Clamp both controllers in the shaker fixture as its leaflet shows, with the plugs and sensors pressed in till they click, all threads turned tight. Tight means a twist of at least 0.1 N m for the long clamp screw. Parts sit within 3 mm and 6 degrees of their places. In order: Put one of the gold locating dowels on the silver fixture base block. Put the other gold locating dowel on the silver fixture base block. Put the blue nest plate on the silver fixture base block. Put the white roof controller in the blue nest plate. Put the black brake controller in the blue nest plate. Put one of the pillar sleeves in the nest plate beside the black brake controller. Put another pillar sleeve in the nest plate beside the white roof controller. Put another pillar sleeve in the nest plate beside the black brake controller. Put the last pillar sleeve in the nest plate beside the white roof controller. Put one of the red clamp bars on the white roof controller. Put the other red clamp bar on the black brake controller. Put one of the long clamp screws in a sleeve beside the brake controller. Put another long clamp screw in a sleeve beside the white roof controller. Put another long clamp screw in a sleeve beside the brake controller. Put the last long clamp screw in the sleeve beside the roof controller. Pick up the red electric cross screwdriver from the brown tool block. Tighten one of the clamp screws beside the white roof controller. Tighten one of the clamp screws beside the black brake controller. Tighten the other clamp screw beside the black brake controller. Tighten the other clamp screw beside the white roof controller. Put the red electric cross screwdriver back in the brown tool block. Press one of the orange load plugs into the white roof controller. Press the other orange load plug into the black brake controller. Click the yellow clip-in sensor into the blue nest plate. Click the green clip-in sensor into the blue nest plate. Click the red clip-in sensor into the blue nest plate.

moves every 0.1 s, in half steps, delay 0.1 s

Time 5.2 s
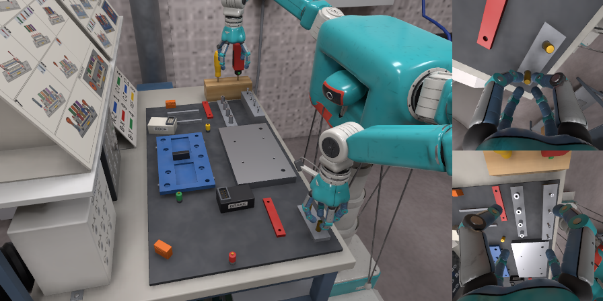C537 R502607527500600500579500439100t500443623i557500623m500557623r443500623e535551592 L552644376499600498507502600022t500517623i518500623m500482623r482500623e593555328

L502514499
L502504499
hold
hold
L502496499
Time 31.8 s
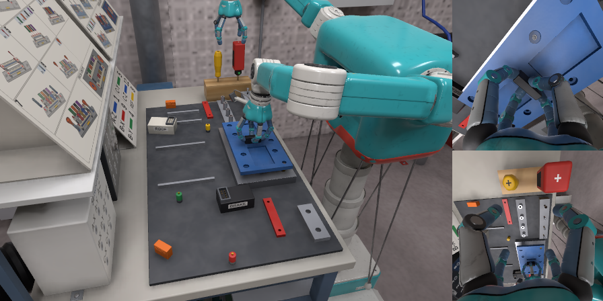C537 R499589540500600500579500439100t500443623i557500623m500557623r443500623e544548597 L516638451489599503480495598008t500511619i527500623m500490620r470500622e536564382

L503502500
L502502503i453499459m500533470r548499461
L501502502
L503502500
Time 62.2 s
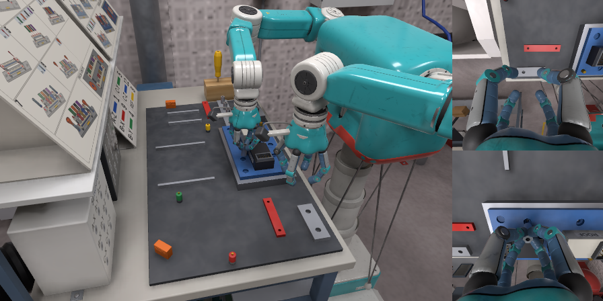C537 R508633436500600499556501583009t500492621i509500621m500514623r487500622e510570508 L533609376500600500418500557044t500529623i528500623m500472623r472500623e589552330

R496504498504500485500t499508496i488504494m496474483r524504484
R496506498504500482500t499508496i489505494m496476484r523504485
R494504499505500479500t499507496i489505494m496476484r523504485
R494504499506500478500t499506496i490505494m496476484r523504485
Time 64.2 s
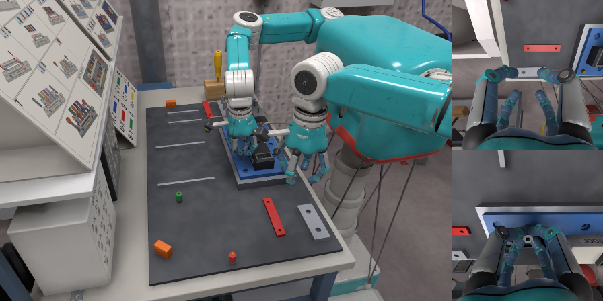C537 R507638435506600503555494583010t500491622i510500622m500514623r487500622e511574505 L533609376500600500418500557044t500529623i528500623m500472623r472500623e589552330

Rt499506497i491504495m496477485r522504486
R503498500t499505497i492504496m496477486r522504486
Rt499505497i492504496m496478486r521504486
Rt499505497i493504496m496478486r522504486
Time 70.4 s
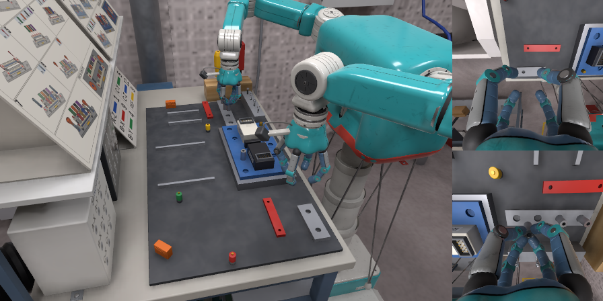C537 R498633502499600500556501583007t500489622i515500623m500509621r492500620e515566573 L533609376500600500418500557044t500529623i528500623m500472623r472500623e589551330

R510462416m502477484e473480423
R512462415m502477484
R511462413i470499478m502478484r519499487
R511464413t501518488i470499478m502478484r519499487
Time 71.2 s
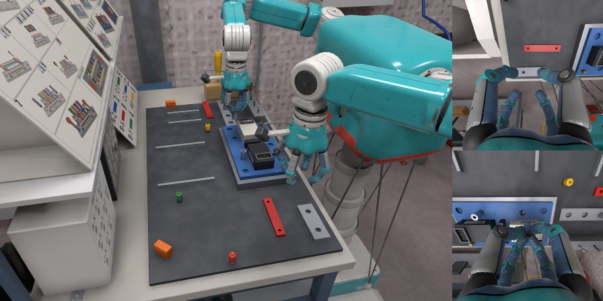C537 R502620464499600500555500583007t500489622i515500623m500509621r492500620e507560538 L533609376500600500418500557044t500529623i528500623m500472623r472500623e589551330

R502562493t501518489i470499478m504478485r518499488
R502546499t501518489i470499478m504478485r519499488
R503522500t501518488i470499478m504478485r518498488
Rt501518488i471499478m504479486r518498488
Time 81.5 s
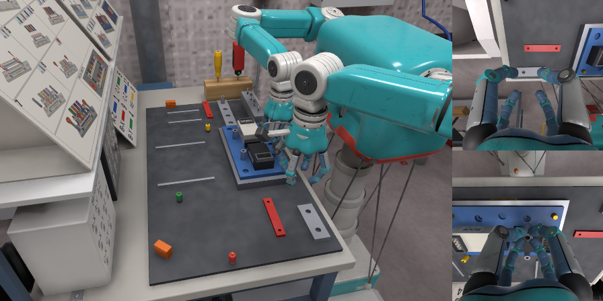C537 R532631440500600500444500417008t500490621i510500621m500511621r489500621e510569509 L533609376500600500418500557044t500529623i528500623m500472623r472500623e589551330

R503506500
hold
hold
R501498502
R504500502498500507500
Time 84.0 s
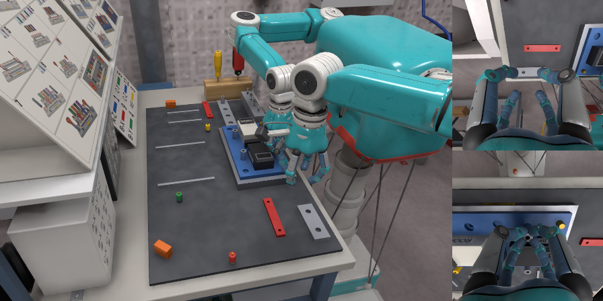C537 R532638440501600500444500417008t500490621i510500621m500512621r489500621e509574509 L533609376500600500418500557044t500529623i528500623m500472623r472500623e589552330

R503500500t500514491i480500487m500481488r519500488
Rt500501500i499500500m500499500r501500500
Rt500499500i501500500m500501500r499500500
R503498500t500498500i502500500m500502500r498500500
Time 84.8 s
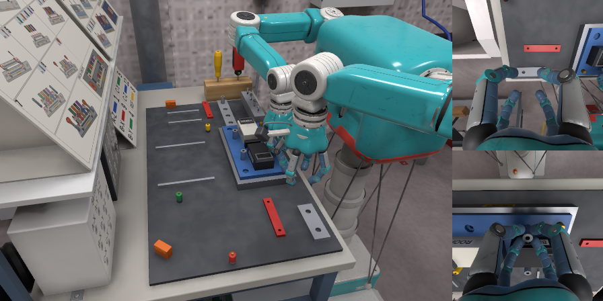C537 R533638441500600500444500417020t500484622i516500622m500517621r483500621e509574509 L533609376500600500418500557044t500529623i528500623m500472623r472500623e589552330

R503488500m500503501r497500501
R501482502r499500501
R501464502m500501501r499500501
R499450508500502500500
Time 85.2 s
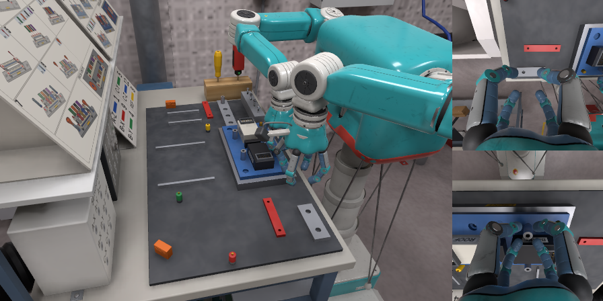C537 R533635441500600500444500417029t500479623i521500623m500521622r479500622e509573509 L533609376500600500418500557044t500529623i528500623m500472623r472500623e589552330

R486458538500512500500i501500500
R474474569500522500500t500499500e483476572
R465488588500528500500
R461496593500530500500
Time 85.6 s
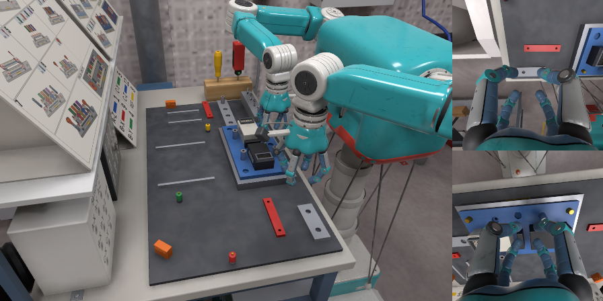C537 R530628449500600499437500422030t500479623i521500623m500522623r478500623e507567518 L533609376500600500418499557044t500529623i528500623m500472623r472500623e589552330

R461500593502530499500
R461500593502530499500
R461500593500530500500
R461500593501530502500
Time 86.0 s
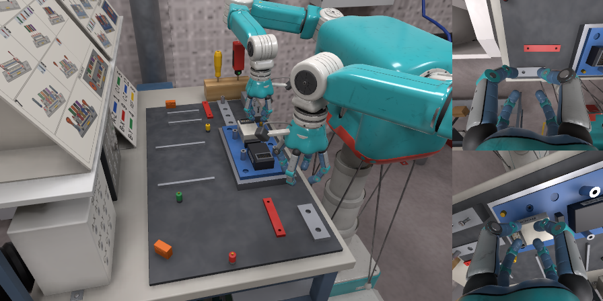C537 R519628472500600499419500441030t500478623i522500623m500522623r478500623e506566540 L533609376500600500418499557044t500529623i528500623m500472623r472500623e589552330

R461500593501530502500
R463498592500528500500e528494593
R463498592502528499500e534488591
R462500594502530499500
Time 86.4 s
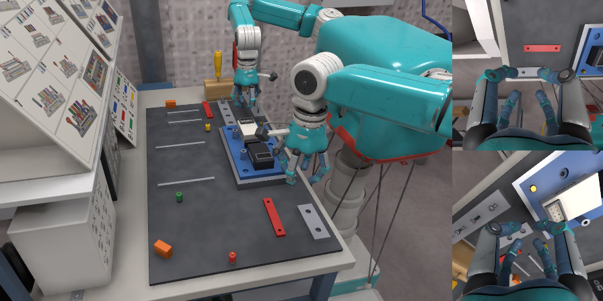C537 R511628490500600499409499458030t500478623i522500623m500522623r478500623e510566563 L533609376500600500418499557044t500529623i528500623m500472623r472500623e589552330

R461500593500530500500
R461500593501530502500
R461498593501530502500
R463498592500530500500
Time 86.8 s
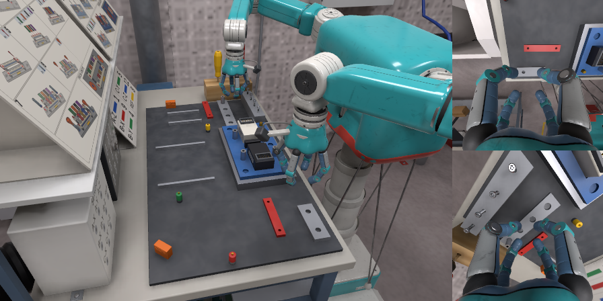C537 R501629513500600499401500483030t500478623i522500623m500522623r478500623e520565581 L533609376500600500418500557044t500529623i528500623m500472623r472500623e589552330

R464498590500528500500
R467502584502526499500
R477512557502518499500
R487520529501510502500
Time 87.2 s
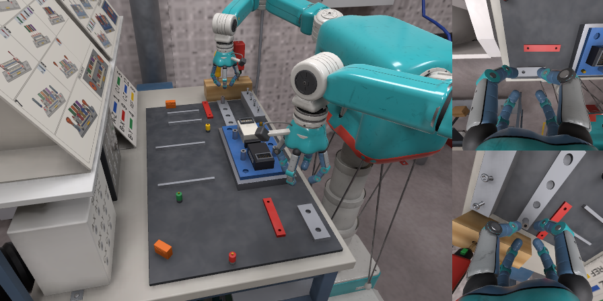C537 R494629532500600499400500504030t500478623i522500623m500522623r478500623e531564593 L533609376500600500418500557044t500529623i528500623m500472623r472500623e589552330

R494514512
R501504504
hold
hold
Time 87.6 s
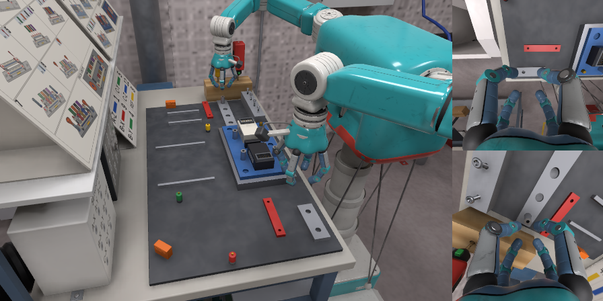C537 R492632534500600500400500506030t500478623i522500623m500522623r478500623e532565594 L533609376500600500418500557044t500529623i528500623m500472623r472500623e589551330

R502516499
R502534499e494506495
R500538500e492512496
R500534500e493514498
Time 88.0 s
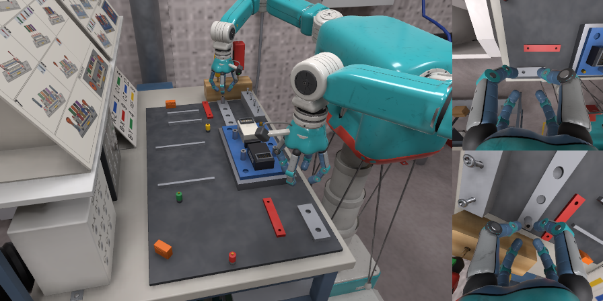C537 R492637534500600500400500506030t500478623i522500623m500522623r478500623e531566594 L533609376500600500418500557044t500529623i528500623m500472623r472500623e589552330

R503534500
R503528500
R501514502
hold
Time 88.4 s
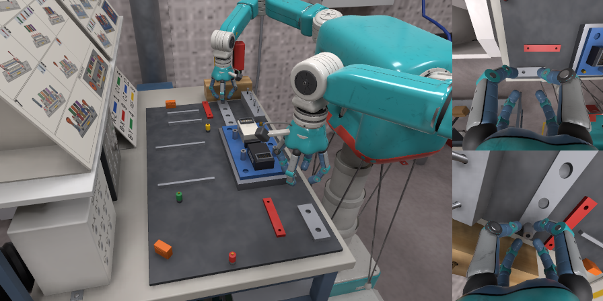C537 R492645534500600500400500506030t500478623i522500623m500522623r478500623e530569593 L533609376500600500418500557044t500529623i528500623m500472623r472500623e589552330

hold
hold
R502498499t500508500i492500500m500495500r508500500
Rt500510500i490500500r510500500
Rt500505500i495500500m500495500r505500500
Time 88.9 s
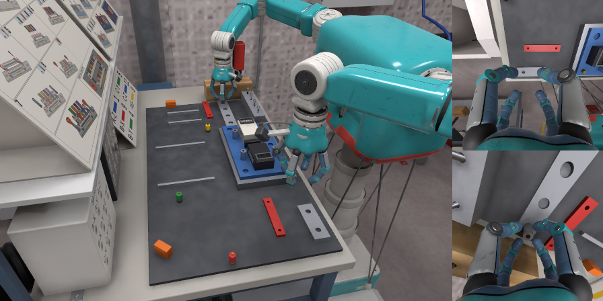C537 R492645534500600500400500506025t500482623i519500623m500520623r481500623e530570593 L533609376500600500418500557044t500529623i528500623m500472623r472500623e589551330

Rt500505500i495500500m500495500r505500500
Rt500502500m500495500
Rt500504498i494500497m500494497r506500497
Rt500512493i482500489m500482489r518500489
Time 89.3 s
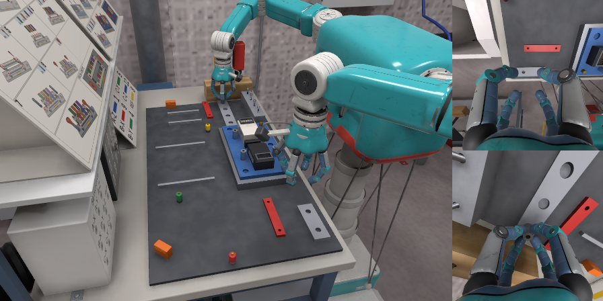C537 R492645534500600500400500506014t500487623i513500623m500515623r487500624e530570593 L533609376500600500418500557044t500529623i528500623m500472623r472500623e589551330

Rt500518488i473500481m500474482r527500481
R502484499t500518488i473500480m500474482r528500480
R504464495t500521485i469500475m500470477r531500475
R512454476500490500500t500522484i468500474m500469476r532500474
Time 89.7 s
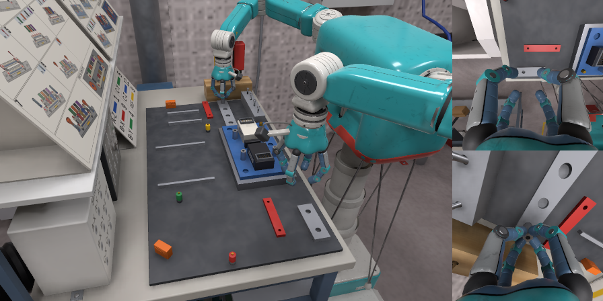C537 R492643534500600500400500506009t500490621i511500622m500512621r489500622e530569593 L533609376500600500418500557044t500529623i528500623m500472623r472500623e589552330

R528460447500476500500i467500473m500469475r533500473
R537468426500466500500t500522483m500469474r533500472
R540470419500464500500
R541470418500464500500
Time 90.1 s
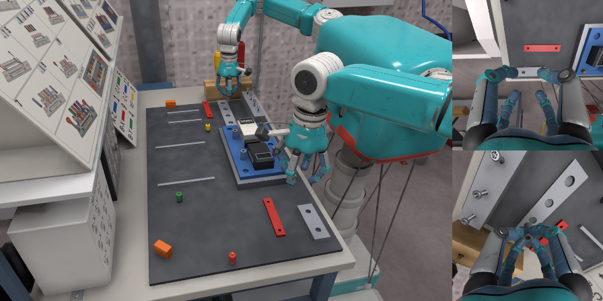C537 R499635522499600500401499487008t500490621i511500621m500512621r489500622e526567589 L533609376500600500418500557044t500529623i528500623m500472623r472500623e589551330

R543470417500462500500t500523483i467500471m500468473r534500471e458490442
R543472419500462500500i466500471r534500470e460488438
R543472419500464500500t500523482i466500470m500467472e462488434
R541470418499464498500
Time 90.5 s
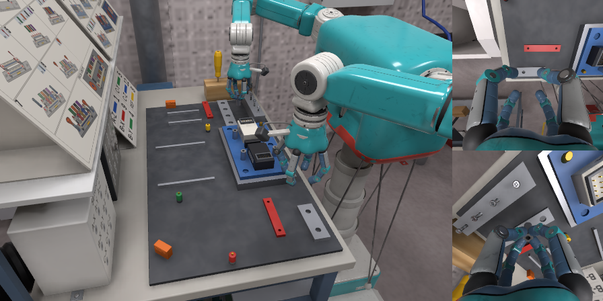C537 R508629503499600500409499459008t500490621i511500621m500512621r489500622e517565577 L533609376500600500418500557044t500529623i528500623m500472623r472500623e589551330

R541470418499462498500
R543472419500462500500
R543472417500462500500
R543472417500464500500
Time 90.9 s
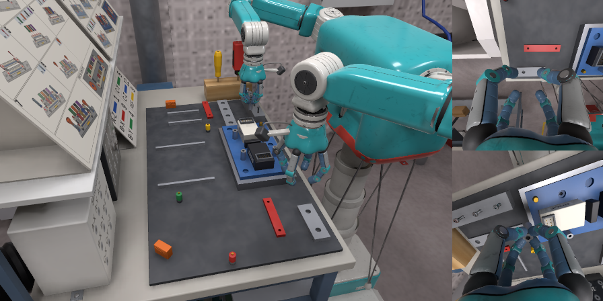C537 R517623485500600500424500435008t500490621i511500621m500512621r489500622e510563559 L533609376500600500418500557044t500529623i528500623m500472623r472500623e589552330

R543476417498462501500
R536502434498468501500
R523542461500482500500e492524451
R511562482499492498500e494532472
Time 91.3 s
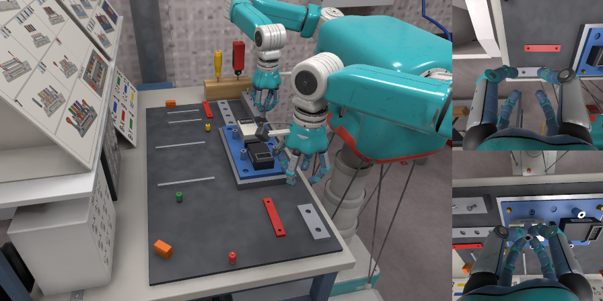C537 R525621470499600500442500419008t500490621i511500621m500512621r489500622e506563540 L533609376500600500418499557044t500529623i528500623m500472623r472500623e589552330

R504554495
R503534500
R503512500
hold
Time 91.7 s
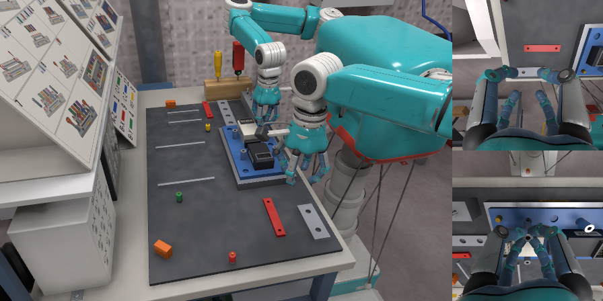C537 R526633467500600500445500417008t500490621i511500621m500512621r489500622e505569536 L533609376500600500418500557044t500529623i528500623m500472623r472500623e589552330

hold
R501498502500500503500
R504500502499500508500
R506502501498500511500
R506504501498500514500
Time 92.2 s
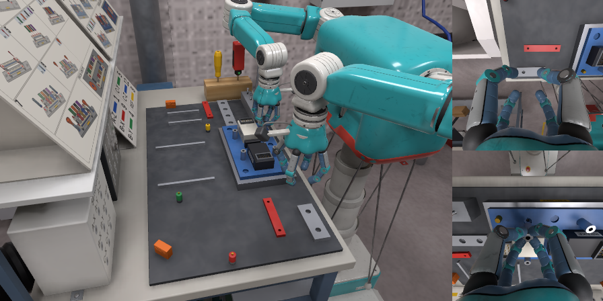C537 R526633468497600499445498417008t500490621i511500621m500512621r489500622e505569536 L533609376500600500418500557044t500529623i528500623m500472623r472500623e589552330

R507506502497500517500
R507506502497500517500
R506504501497500517500
R506502501497500512500
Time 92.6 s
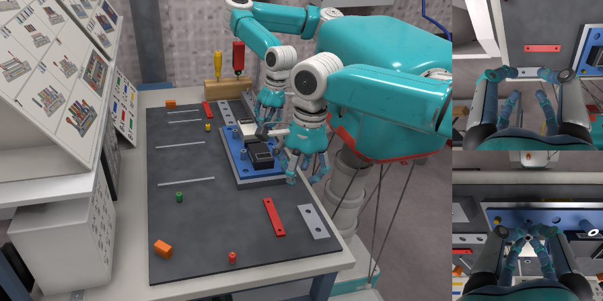C537 R527635468486599497445490417008t500490621i511500621m500512621r489500622e505568534 L533609376500600500418500557044t500529623i528500623m500472623r472500623e589552330

R506502501498500507500r535500469
R503504500
R503506500500500503500
R506504501
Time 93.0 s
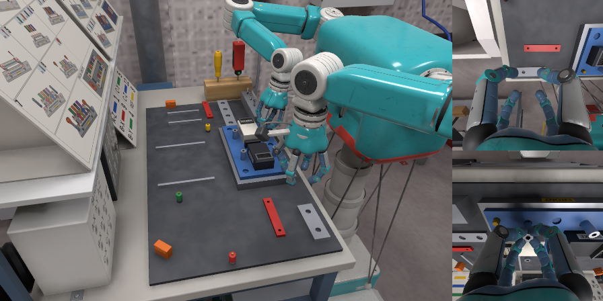C537 R527636468480598496446485417008t500490621i511500621m500512621r489500622e505568533 L533609376500600500418500557044t500529623i528500623m500472623r472500623e589552330

R510502503502500499500
R504500502502500489500
R497498500503500480500
R492498499503500478500
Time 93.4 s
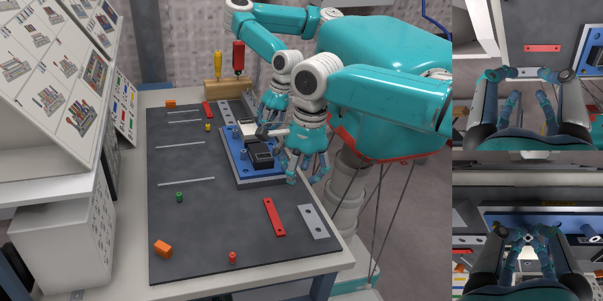C537 R528637468482598496446487417008t500490621i511500621m500512621r489500622e505569533 L533609376500600500418499557044t500529623i528500623m500472623r472500623e589552330

R492500499505500479500
R494500499504500485500
R496500498502500489500
hold
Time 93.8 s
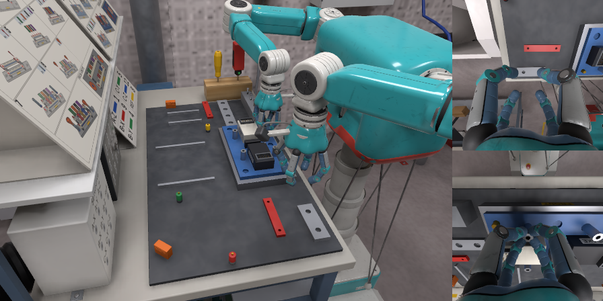C537 R527637468496600499445497417008t500490621i511500621m500512621r489500622e505571536 L533609376500600500418500557044t500529623i528500623m500472623r472500623e589552330

R500498500
hold
hold
R501498502t500513492i480500487m500481488r520500487
R501500502t500501500i499500500m500499500r501500500
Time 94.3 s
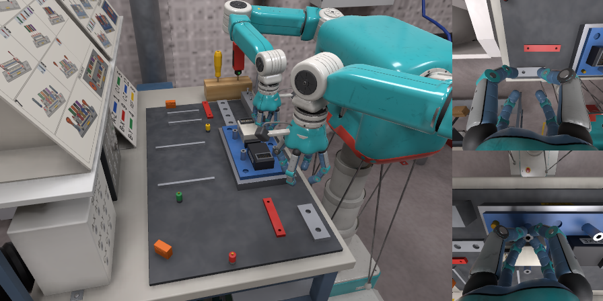C537 R526638467499600499444499417008t500490621i511500621m500512621r489500622e505572536 L533609376500600500418500557044t500529623i528500623m500472623r472500623e589552330

Rt500498500i501500500m500501500r499500500
R503498500t500498500i502500500m500502500r498500500
R504498499t500497499i503500499m500503499r497500499
R506496501t500494500i506500500m500506500r493500500
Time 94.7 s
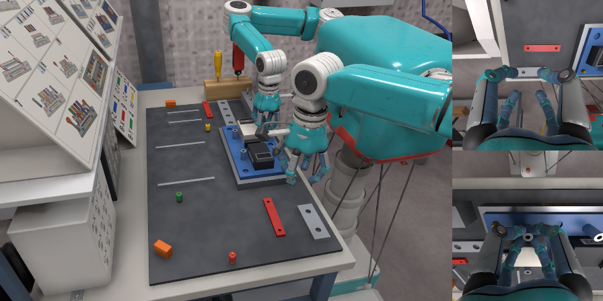C537 R527638468499600499444499417014t500487622i514500622m500514622r487500622e505572536 L533609376500600500418500557044t500529623i528500623m500472623r472500623e589552330

R506494501t500493501i507500501m500508501r491500501
R504492502i506500501m500506501r493500501
R503488500t500496501m500503501
R503484500
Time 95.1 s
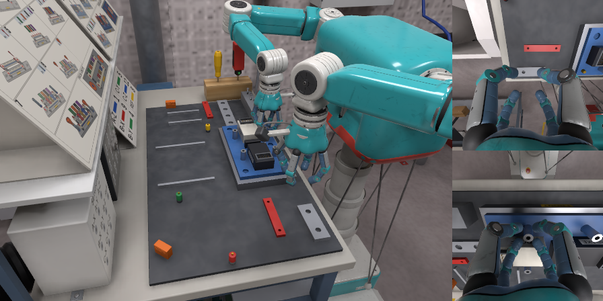C537 R527637468499600499444499417027t500480622i520500623m500521622r479500623e505571536 L533609376500600500418500557044t500529623i528500623m500472623r472500623e589552330

R503476500
R501468502
R500468500i501500500
R502472499
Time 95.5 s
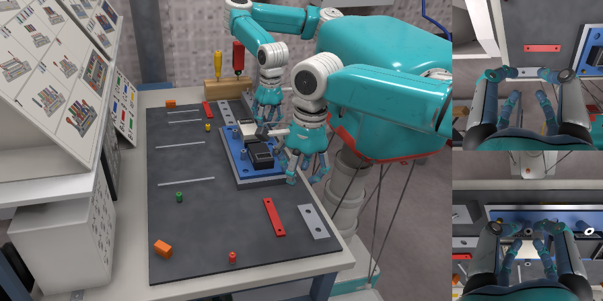C537 R527632468499600499444499417030t500479623i521500623m500521623r478500623e505569536 L533609376500600500418500557044t500529623i528500623m500472623r472500623e589552330

R503484500
hold
hold
R501474502t500495500i505500500m500505500r495500500
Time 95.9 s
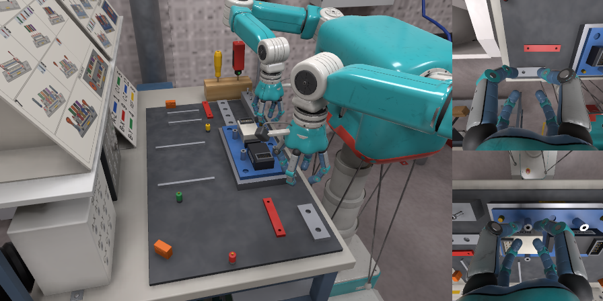C537 R527629468499600499444499417030t500479623i522500623m500521623r478500623e505567537 L533609376500600500418500557044t500529623i528500623m500472623r472500623e589552330

R495456506500504500500t500493500i507500500m500507500r493500500
R476470528500522500500
R456494552500542500500e507488564
R444510566500552500500
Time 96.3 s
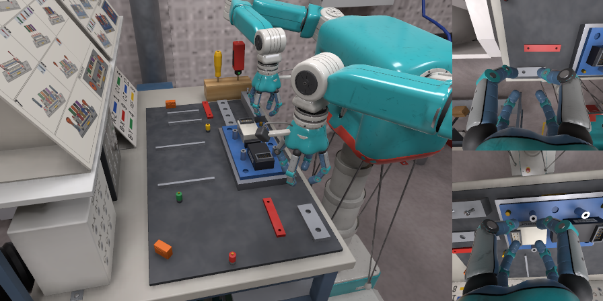C537 R525624470499600499439499421041t500473623i527500623m500527623r473500623e506564541 L533609376500600500418499557044t500529623i528500623m500472623r472500623e589552330

R442516570500554500500
R440518571500556500500
R439518569500556500500
R441518568500554500500
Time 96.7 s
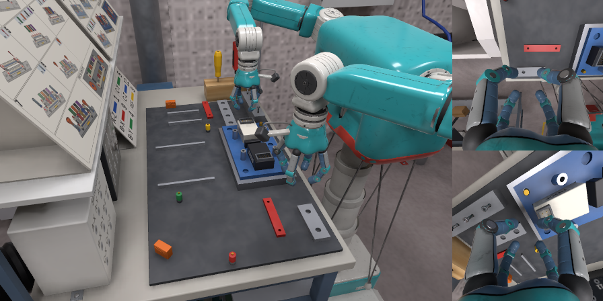C537 R510628487499600499409499457043t500472623i529500623m500528623r471500623e509564558 L533609376500600500418499557044t500529623i528500623m500472623r472500623e589552330

R441518568500554500500
R439518569500554500500
R439518569501556502500
R441518568501556502500
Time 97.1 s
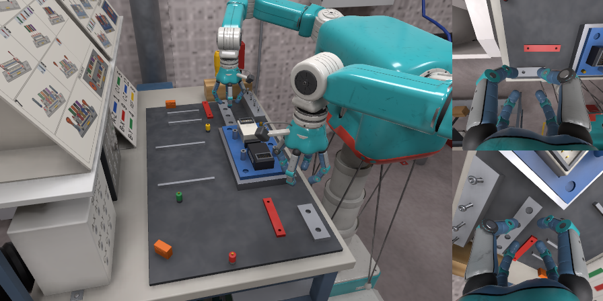C537 R496632503500600499400500498043t500472623i529500623m500528623r471500623e514567571 L533609376500600500418499557044t500529623i528500623m500472623r472500623e589552330

R442518567500554500500e519502533
R444516566500552500500
R449514562500548500500
R459512549500538500500
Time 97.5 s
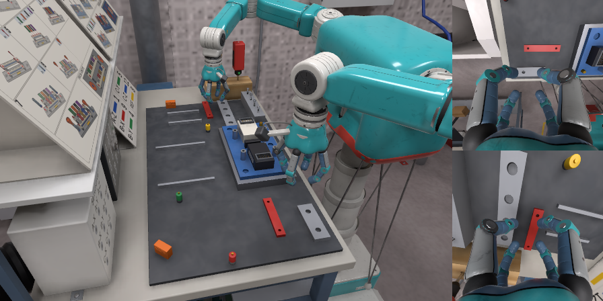C537 R483637517500600499408500539043t500472623i529500623m500528623r471500623e518568579 L533609376500600500418499557044t500529623i528500623m500472623r472500623e589552330

R470508534500526500500
R486502518501514502500
hold
hold
